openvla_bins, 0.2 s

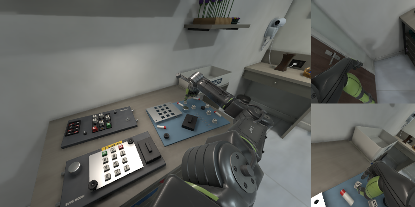R 216 -38 791, -18 74 65, 53 -49 69, 12, tips 15 28 124, 15 66 126, 7 43 73, -10 41 66, -21 39 59. L -555 340 -49, 0 82 58, 81 33 -48, 96, tips 15 12 123, 21 -106 124, 4 -106 125, -13 -107 122, -28 -104 102. Base. Head -54 35. Camera 476, 0 -82 -58

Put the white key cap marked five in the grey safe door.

128 128 129 128 128 128 31 128 128 128 128 128 128 128 128 128 128 128 128 128 128 128 128 128 128 128 128 128 255 128 128 128 128 128 128 128 128 128 128 128 128 128 128 128 128 128 128 128 128
